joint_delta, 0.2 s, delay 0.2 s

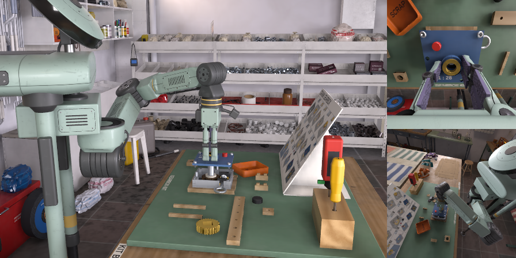R joints -77 108 60 124 58 103 -35, 555 54 122, 0 0 -100, -34 -94 0, 43. Torso joints 602. Base. Camera 269 -1188 502, 18 96 -23, 98 -18 -1

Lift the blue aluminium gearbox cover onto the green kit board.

R512518481537469479445487 B500500500
